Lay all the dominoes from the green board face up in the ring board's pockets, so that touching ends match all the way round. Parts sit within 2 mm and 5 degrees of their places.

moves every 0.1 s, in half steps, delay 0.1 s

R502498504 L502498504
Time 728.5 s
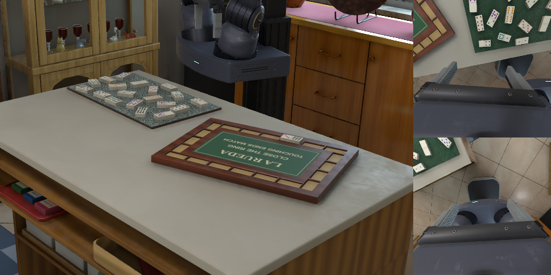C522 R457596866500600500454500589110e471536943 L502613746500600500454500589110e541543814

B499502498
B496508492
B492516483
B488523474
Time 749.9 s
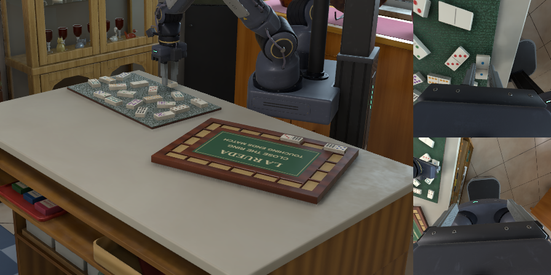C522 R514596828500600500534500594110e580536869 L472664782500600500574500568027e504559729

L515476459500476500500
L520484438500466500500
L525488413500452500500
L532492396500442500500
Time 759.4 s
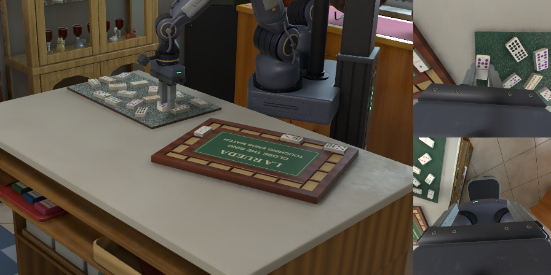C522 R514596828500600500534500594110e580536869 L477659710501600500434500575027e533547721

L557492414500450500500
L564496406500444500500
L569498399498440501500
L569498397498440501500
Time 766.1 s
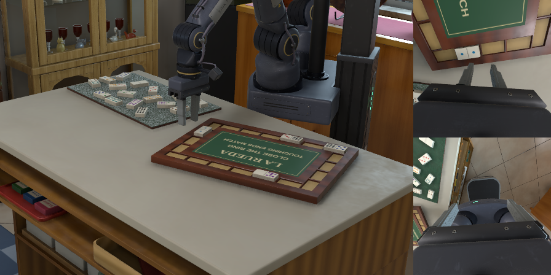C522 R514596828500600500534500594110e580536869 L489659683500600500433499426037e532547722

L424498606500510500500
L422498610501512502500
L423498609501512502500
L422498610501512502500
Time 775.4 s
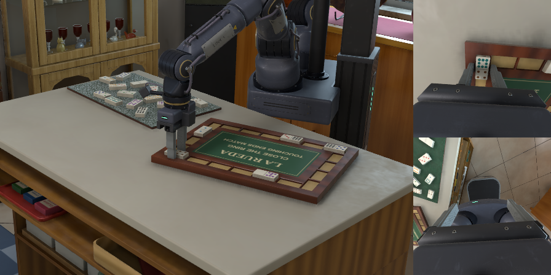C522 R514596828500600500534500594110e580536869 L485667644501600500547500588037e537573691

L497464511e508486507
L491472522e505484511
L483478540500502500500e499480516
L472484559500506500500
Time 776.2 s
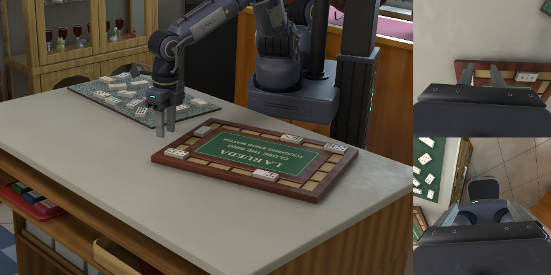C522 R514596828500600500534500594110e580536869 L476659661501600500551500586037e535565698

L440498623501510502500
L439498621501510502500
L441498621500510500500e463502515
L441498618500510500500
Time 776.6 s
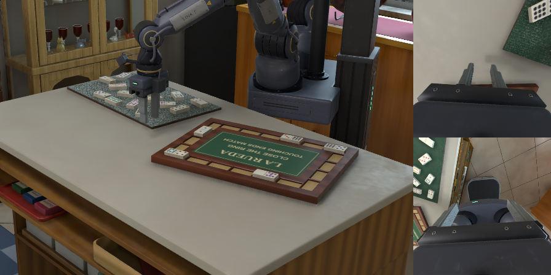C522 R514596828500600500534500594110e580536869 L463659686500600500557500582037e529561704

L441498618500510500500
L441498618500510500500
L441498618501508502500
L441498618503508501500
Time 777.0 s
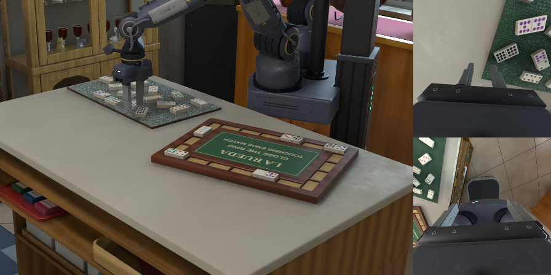C522 R514596828500600500534500594110e580536869 L448659714500600499563500578037e516564709

L447500611500510500500
L451502602500510500500e441532526
L460508584
L467512567501504502500
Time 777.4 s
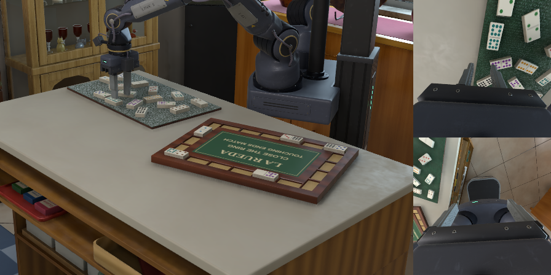C522 R514596828500600500534500594110e580536869 L437659736501600500568500574037e503570714

L476514549501504502500
L486514534
L493510517500502500500
L498508510
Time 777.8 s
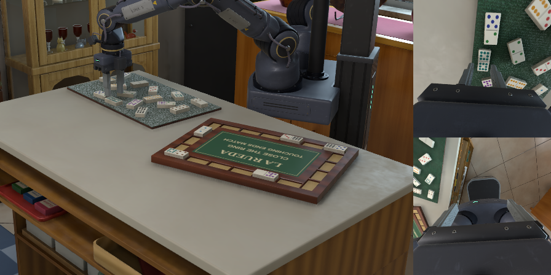C522 R514596828500600500534500594110e580536869 L432662745501600500569500572037e498573717

hold
hold
hold
hold
L503510501
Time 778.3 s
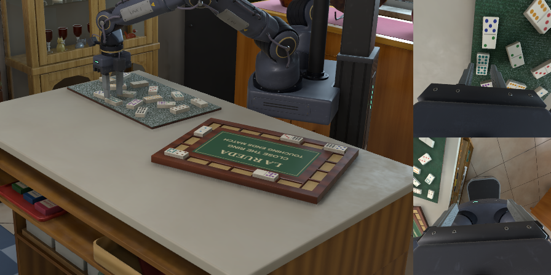C522 R514596828500600500534500594110e581536869 L431664746501600500570500572037e497574718

L503520501
L503524501
L503516501
L502508504
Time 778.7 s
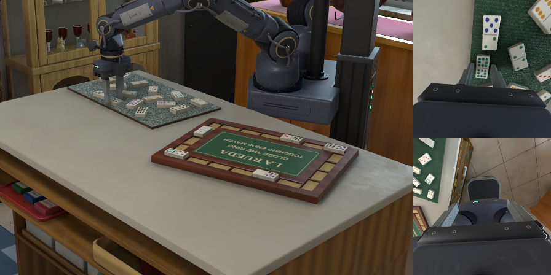C522 R514596828500600500534500594110e580536869 L431668746501600500570499572037e496576717

hold
L503498501
L502498499500500500478
hold
hold
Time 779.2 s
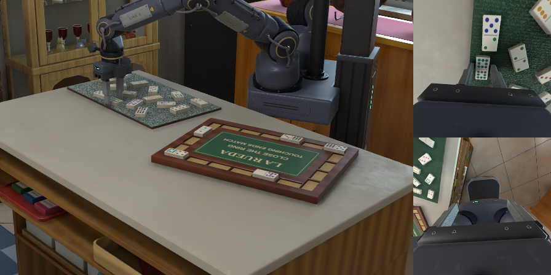C522 R514596828500600500534500594110e580536869 L431669746501600500570500572037e496576717

hold
hold
hold
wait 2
L503478501
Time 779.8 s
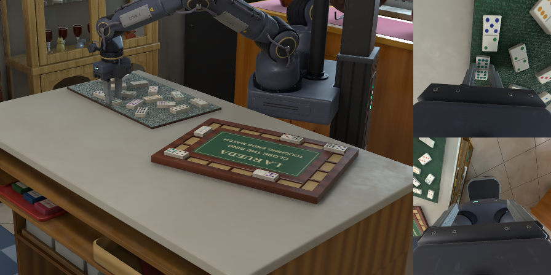C522 R514596828500600500534500594110e580536869 L431669746501600500570499572027e496576717

L504460500
L508456494499494503500
L515466481500488500500
L526474459500476500500
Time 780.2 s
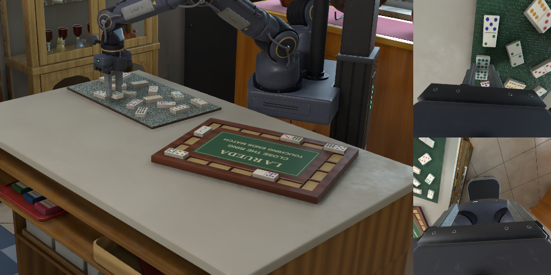C522 R514596828500600500534500594110e580536869 L432662745500600500568500574027e498573718

L538482442500466500500e542474476
L550488422500454500500
L560492406500444500500
L568496391500436500500
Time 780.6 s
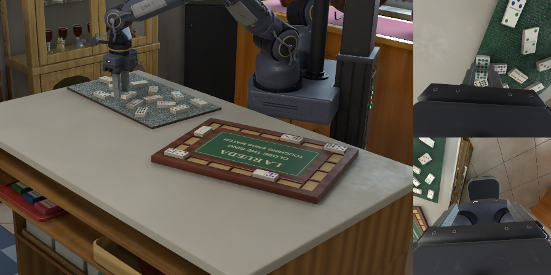C522 R514596828500600500534500594110e580536869 L441659731500600500545500589027e507567714

L572498386500432500500
L576498380500430500500
L573496384500430500500
L574498381499430498500e548484489
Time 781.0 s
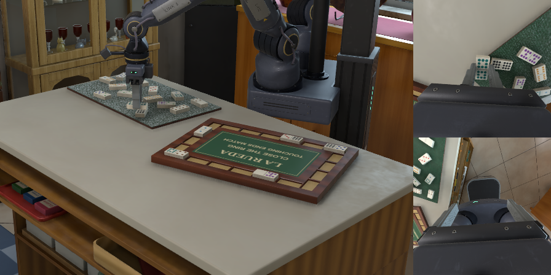C522 R514596828500600500534500594110e580536869 L456659707500600500497500600027e520559711

L574498381499430498500
L576498380500430500500
L572496386500432500500
L569498393498436501500
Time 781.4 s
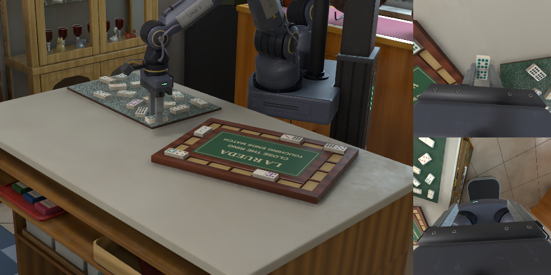C522 R514596828500600500534500594110e580536869 L471659682500600501448499585027e529556709

L563502400497440499500
L551506420500452500500
L541508436500462500500
L532510452500472500500
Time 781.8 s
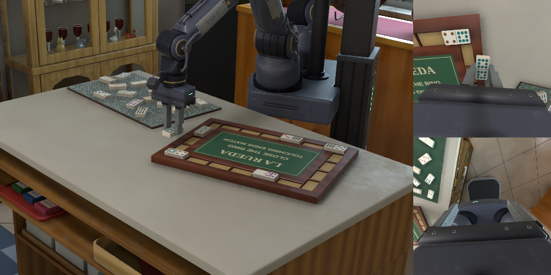C522 R514596828500600500534500594110e580536869 L483660662500600501418500558027e532558706

L521510471500482500500
L513508482498490501500
L507504492498494501500
L504502498
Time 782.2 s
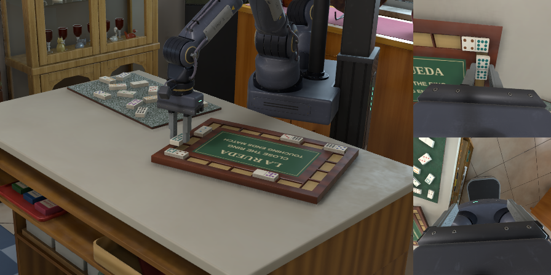C522 R514596828500600500534500594110e580536869 L487662656500600500412500547027e533560703

L503500501
hold
hold
L503508501e504508491
L503516501
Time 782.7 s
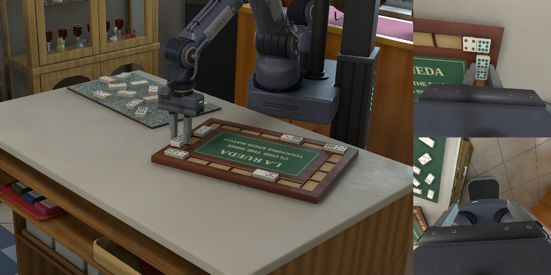C522 R514596828500600500534500594110e580536869 L487662656500600500411500546027e533560703

L503518501
L501512502
L501508502
L503504501
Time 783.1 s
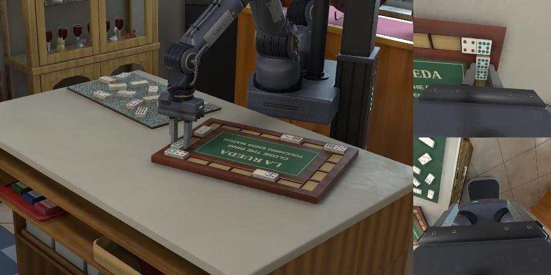C522 R514596828500600500534500594110e580536869 L487666656500600500411500546027e533562701

L503502501
hold
hold
L503498501500500500510
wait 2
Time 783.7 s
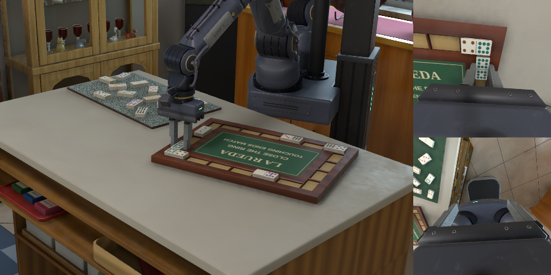C522 R514596828500600500534500594110e580536869 L487667656500600500411500546027e533563701

hold
hold
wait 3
L501482502
L499468503
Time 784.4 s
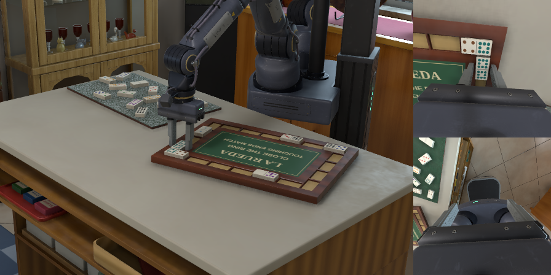C522 R514596828500600500534500594110e580536869 L487667656500600500411500546037e533563701

L497466511
L492474524500496500500
L484480542500492500500
L473484561500490500500
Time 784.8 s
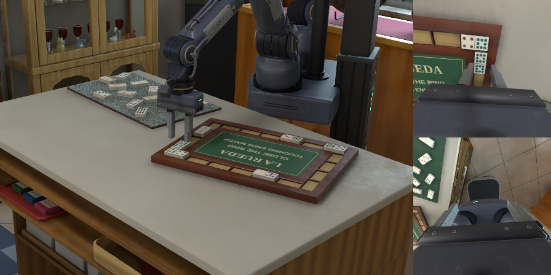C522 R514596828500600500534500594110e580536869 L486661659500600500411500545037e533558705

L463488582500488500500
L456492602500484500500
L450496613500480500500
L446498622500480500500
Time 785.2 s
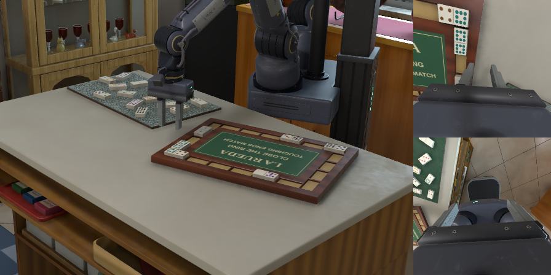C522 R514596828500600500534500594110e580536869 L478659674500600500407500537037e531555710

L447498624500480500500
L445498625500480500500e475498517
L449500616502480499500
L453504605503482501500
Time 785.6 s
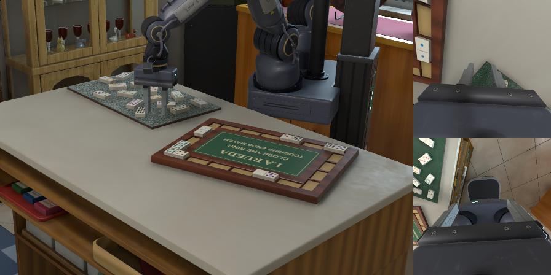C522 R514596828500600500534500594110e580536869 L466659700500600499403500523037e526552716

L462508587501484502500
L470510572500488500500
L479514551500492500500
L488514533501494502500
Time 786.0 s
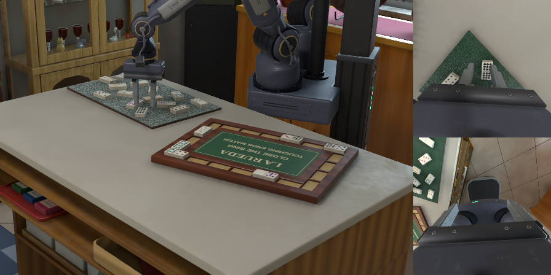C522 R514596828500600500534500594110e580536869 L457661719501600500401501512037e519554719

L494512519
L499506512
L500502504
hold
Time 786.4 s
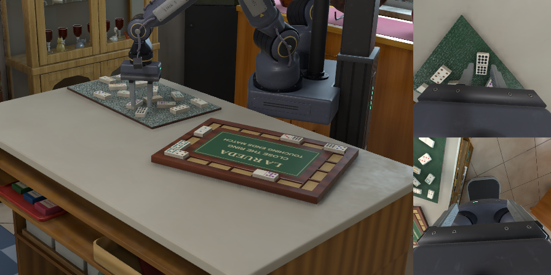C522 R514596828500600500534500594110e580536869 L455663724500600500400500509037e516556719

hold
hold
L503510501
L503522501
L503524501
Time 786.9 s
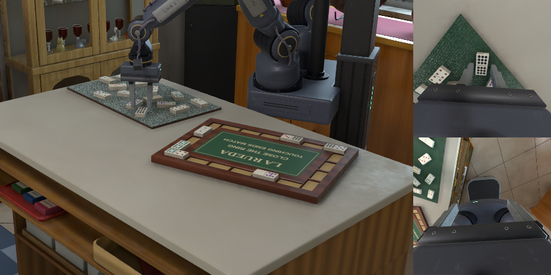C522 R514596828500600500534500594110e580536869 L455666723500600500400500509037e515557719

L502516499
L503508501
hold
hold
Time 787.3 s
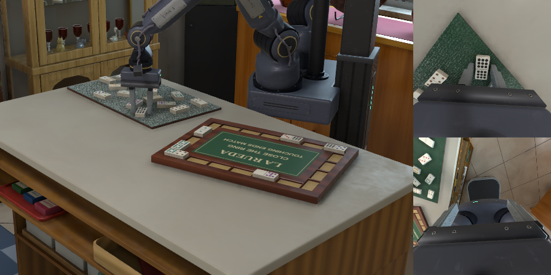C522 R514596828500600500534500594110e580536869 L455669723500600500400500509037e514558718

L503498501500498500478
hold
hold
hold
hold
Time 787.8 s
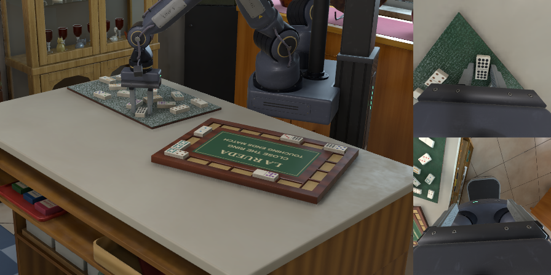C522 R514596828500600500534500594110e580536869 L455669723500600501400500508031e514558719

hold
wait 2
L501478502
L503460501
L512456496500498500500
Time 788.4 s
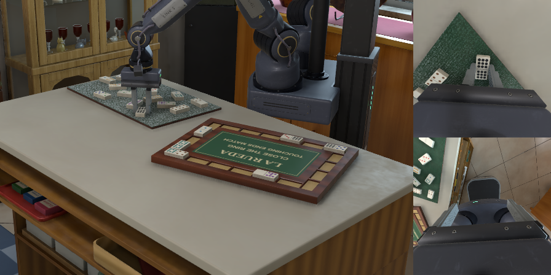C522 R514596828500600500534500594110e580536869 L455666723500600500400500508027e515556719

L524466490500494500500
L542476481500490500500
L561482471500484500500
L584488461500476500500
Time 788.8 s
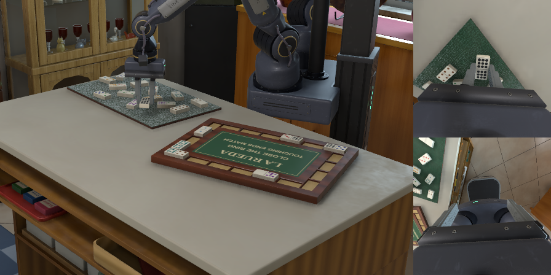C522 R514596828500600500534500594110e580536869 L460660721500600500400500504027e521552720

L601492452500472500500
L614496446500468500500
L621498442499466498500
L625498442499466498500
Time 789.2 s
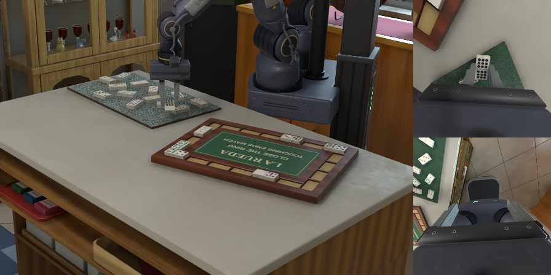C522 R514596828500600500534500594110e580536869 L482659710499600501402500482027e537543726

L627498441500466500500
L626498439500464500500
L621498442499466498500
L625498440499466498500
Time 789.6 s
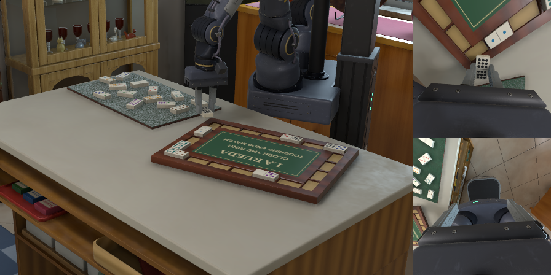C522 R514596828500600500534500594110e580536869 L509659697499600500410500457027e545539733

L621498442499466498500
L623498441500464500500
L621498442500466500500
L625498440499466498500
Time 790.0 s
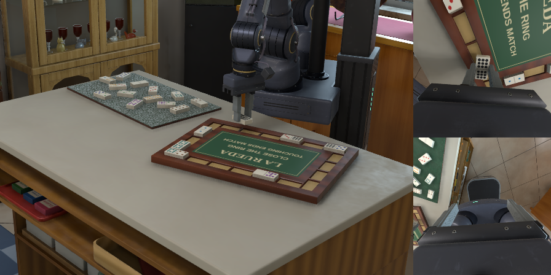C522 R514596828500600500534500594110e580536869 L534659685499600501424500436027e545539732

L621500442499466498500
L614502446499468498500e495522451
L605502450499472498500e502524447
L589506459500476500500
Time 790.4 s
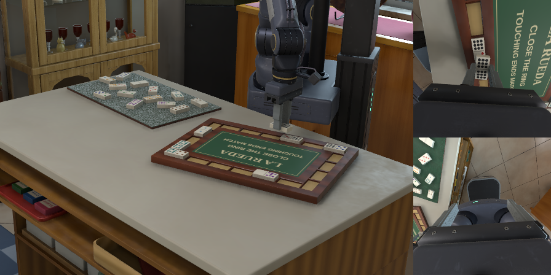C522 R514596828500600500534500594110e580536869 L556659675500600500439500421027e543542726

L569508469500480500500
L550510479500486500500
L533510485499492498500
L519508493499496498500
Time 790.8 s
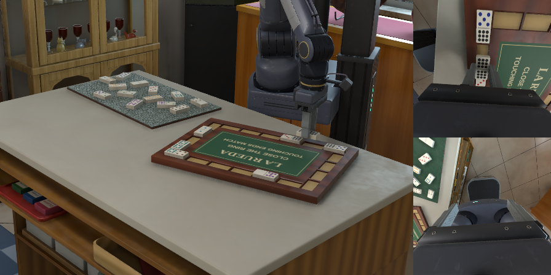C522 R514596828500600500534500594110e580536869 L572661667500600501451500413027e544547716

L510506497498496501500
L504502500498498501500
hold
hold
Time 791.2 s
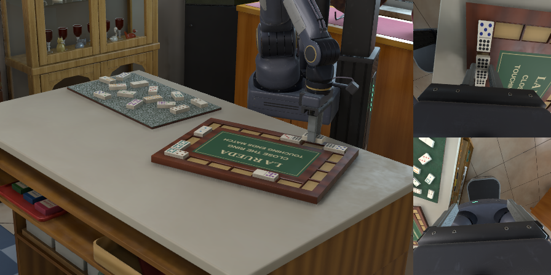C522 R514596828500600500534500594110e580536869 L574662666500600500454500411027e545549713

hold
L501508502
L502516504
L502518504
L501514502
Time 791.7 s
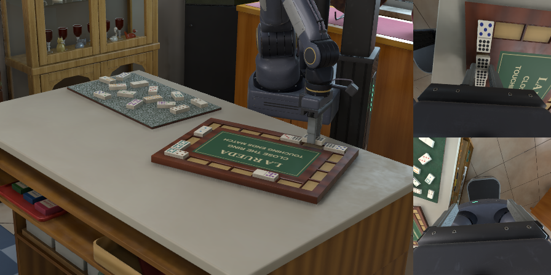C522 R514596828500600500534500594110e580536869 L574664666500600500453500412027e545550712

L500508500
L501504502
L501502502
hold
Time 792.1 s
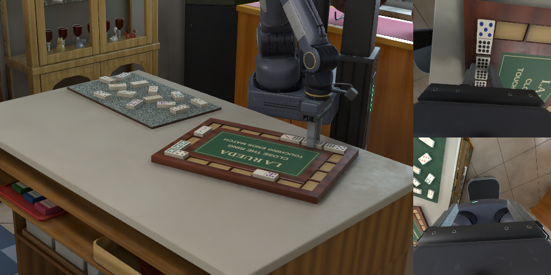C522 R514596828500600500534500594110e580536869 L574667666500600500453500412027e545551711

hold
L501500502500500500510
hold
L501498502
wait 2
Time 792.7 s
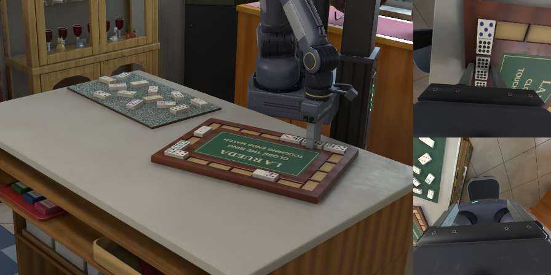C522 R514596828500600500534500594110e580536869 L574667666500600500453500412037e545551711

hold
L501484502
L501470502
L496466509
L485472519500502500500
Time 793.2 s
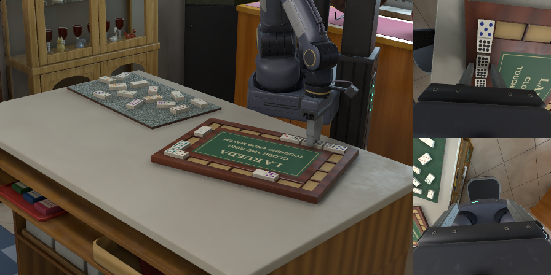C522 R514596828500600500534500594110e580536869 L574664666500600500453500412037e545549713

L470478533500506500500
L457484547500508500500
L443490563500510500500
L430494579500512500500
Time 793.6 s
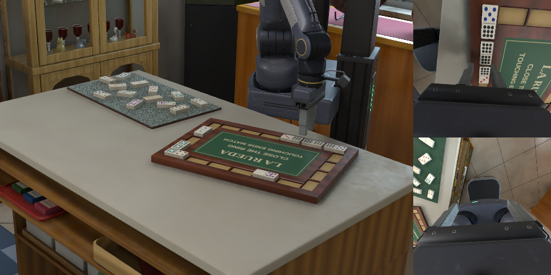C522 R514596828500600500534500594110e580536869 L568659672500600500450500413037e544544721

L421496588500514500500
L415498593501514502500
L414498596501514502500
L416498595500514500500
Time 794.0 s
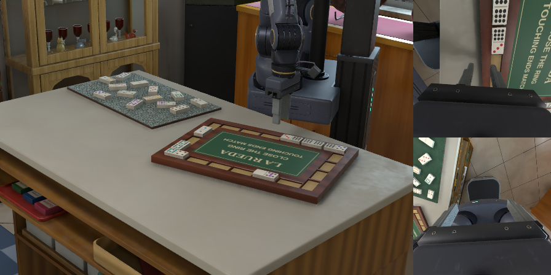C522 R514596828500600500534500594110e580536869 L549659692500600500441500419037e548537741

L414498596500514500500e520488557
L413498594503514501500e517492545
L413500594503514501500
L412500595501516502500
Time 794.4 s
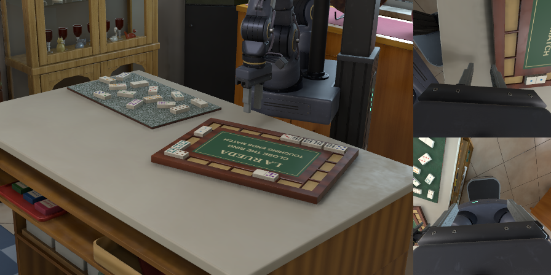C522 R514596828500600500534500594110e580536869 L531658712501600500433500426037e552535751

L413498597501516502500
L414498596503514501500
L419502587503512501500
L423506582503512501500
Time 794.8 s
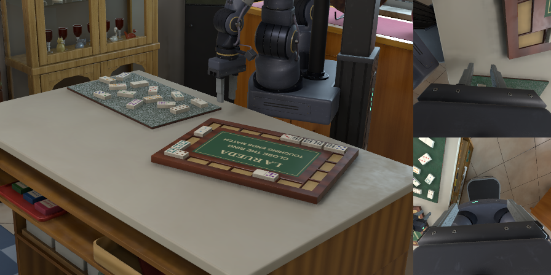C522 R514596828500600500534500594110e580536869 L515658729501600499426500433037e553535750

L436510569503510501500
L449514553502508504500
L464516539
L474516529501504502500
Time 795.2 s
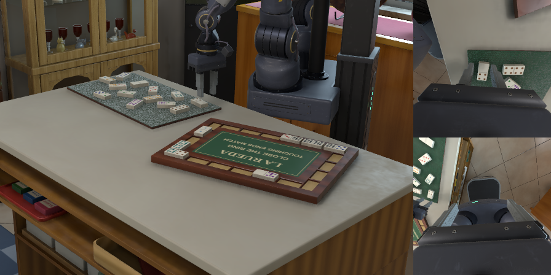C522 R514596828500600500534500594110e580536869 L502660743501600499421500439037e547538736

L486512516
L493510508
L499504503
L501500502
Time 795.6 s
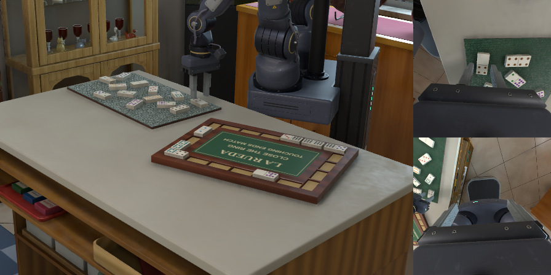C522 R514596828500600500534500594110e580536869 L498663747500600500420500440037e540543725

hold
hold
L502510499e489512479
L502522499500502500500
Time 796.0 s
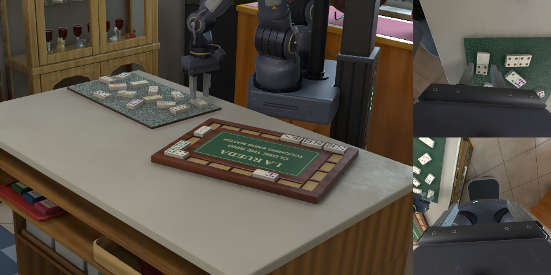C522 R514596828500600500534500594110e580536869 L497664747500600500420500440037e540543725

L502524499
L501518502
hold
L503502501
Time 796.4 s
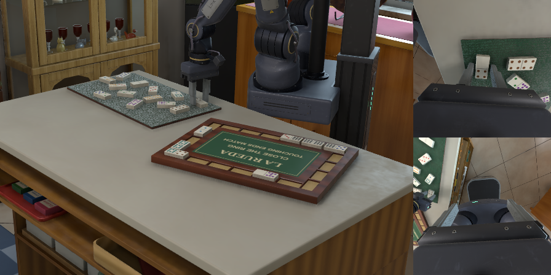C522 R514596828500600500534500594110e580536869 L497668747500600500419500441037e535548718

hold
L503500501500500500478
hold
hold
hold
